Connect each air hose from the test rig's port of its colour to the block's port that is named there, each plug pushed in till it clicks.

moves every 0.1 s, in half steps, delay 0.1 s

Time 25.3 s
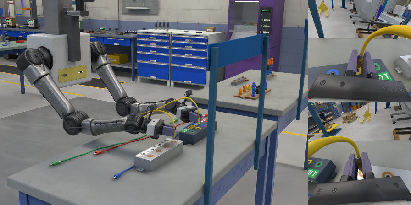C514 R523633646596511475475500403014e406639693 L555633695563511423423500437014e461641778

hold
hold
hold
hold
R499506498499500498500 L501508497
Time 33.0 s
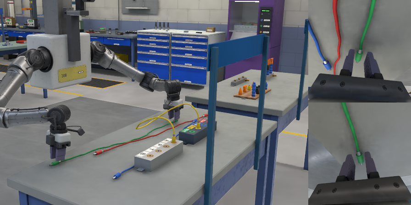C514 R403653612492599492575500434026e327613634 L528653758507599509420500560026e492616828

R500516500 L500516500
R500508500
L500502500
hold
R500502500500500500474 L500502500500500500474
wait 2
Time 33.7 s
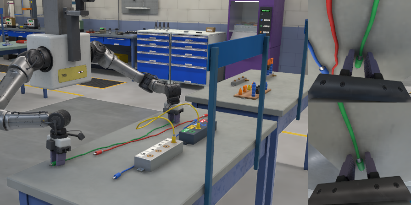C514 R403657613493599492575500434026e327614635 L528657758507599509420500560026e491617828

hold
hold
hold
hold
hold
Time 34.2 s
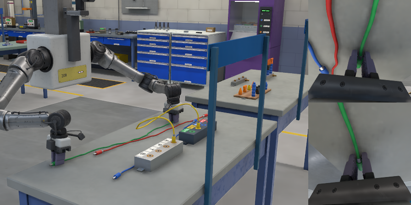C514 R403657613493599492575500434014e327614635 L528657758507599509420500560014e491617828

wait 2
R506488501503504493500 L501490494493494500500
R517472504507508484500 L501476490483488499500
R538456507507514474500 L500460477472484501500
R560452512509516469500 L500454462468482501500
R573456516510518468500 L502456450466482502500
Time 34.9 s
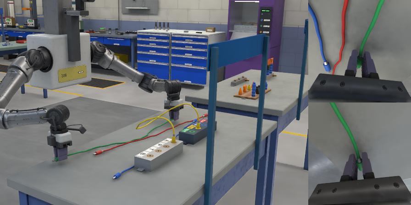C514 R408651614505600496570493429015e326614635 L528652754506600496415508552015e491617829

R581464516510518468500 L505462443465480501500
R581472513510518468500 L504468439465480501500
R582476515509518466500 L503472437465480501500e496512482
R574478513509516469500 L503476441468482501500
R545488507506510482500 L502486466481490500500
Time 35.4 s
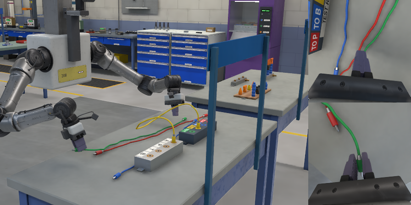C514 R429643618534594502554482418014e336621637 L529643739509594467407520532000e490620826

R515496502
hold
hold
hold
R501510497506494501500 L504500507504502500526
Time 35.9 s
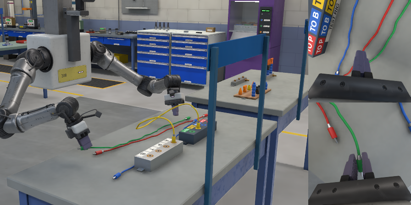C514 R433642618538592502551481416014e340623639 L529642736510592462407522528000e489621824

R500522493512488504500 L508500516507506500500
R498536489517480508500 L515502528512508500500
R498546489520476509500 L521502537513510499500
R497548492519478507500 L522500538515510498500
R497540495514484508500 L519500538516510499500
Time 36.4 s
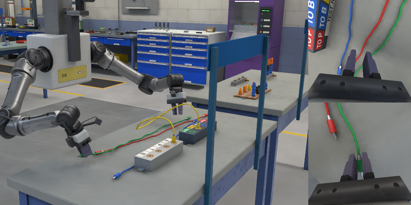C514 R432650616532593520563495423014e343624638 L532642742508595470409519536025e490619826

R498530497508490505500 L520502539516510499500
R499522498503496501512 L522502538514510500500
R500512500500500500500 L522500538513510499500
R500502500 L520502539516510499500
R499496498494500506500 L519502538516512499500
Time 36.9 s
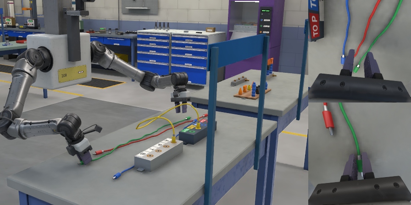C514 R432656616528592526568500427014e346625639 L538642753507598482413514547026e493615829

R499490498489500512500 L520502537516512499500
R498480497483500518500 L522502538515510498500
R499476498479500523500 L522502538515510498500
R499474498478500525500 L520504539516510499500
R500474500478500525500 L520506537516510499500
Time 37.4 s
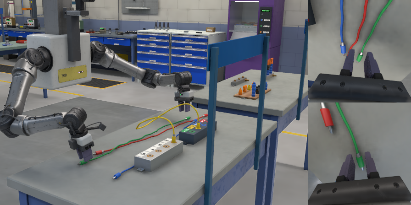C514 R432652615515598513568500427026e349622637 L543643763506600495418508557026e494611831

R500476500477500524500 L518510533514510500500
R500480500477500524500e524474485 L514512527513510499500
R500486500480500522500e519466481 L508512516513508499500
R499490498486500516500e513466480 L503510508511506498500
R499496498492500510500e507480489 L501508502504504500500
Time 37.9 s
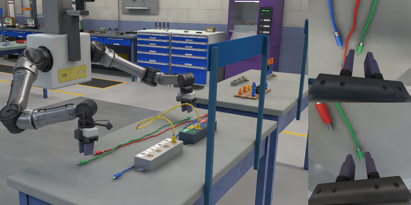C514 R432647615494600494568500427026e355616633 L546646770507599508423500564026e495608832

hold
R501500502
hold
R500502500 L499502498
R497520499502490499500 L497520499500504500500
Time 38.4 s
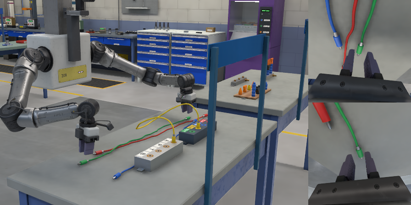C514 R432646615491599492568500427026e356613632 L547646770507599508424500565026e495608832

R496538500502482499500 L496538500
R494546501500486500500 L496546500502504499500
R497542502 L497544499
R500532500 L500532500500500500500
R502522499 L501520502e500502500
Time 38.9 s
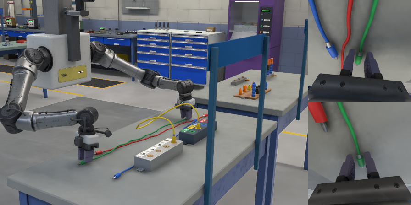C514 R431655615492599492574500433026e354615633 L546656770508599509426500567026e494612831

L500510500
hold
R500502500
R500502500500500500474 L500502500500500500474
hold
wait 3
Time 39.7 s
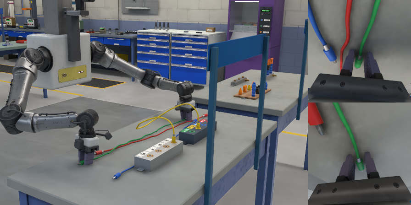C514 R431657615493599492574500433024e354616633 L546657770507599509425500567025e494612831

hold
hold
hold
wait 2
R503490501503504493500 L500488496493496500500
R507478503505508485500 L497474488484490501500
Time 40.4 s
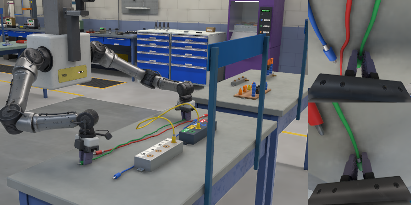C514 R431657615493599492574500433014e354616633 L546657770507599508425500566014e494612831

R518464506507512477500 L495462473475486501500
R531458509508514471500 L490458457471482502500
R541458510509516469500 L487458445469480503500
R547462511509516469500 L485464438467480504500
R551468513510516470500 L484472437467480504500
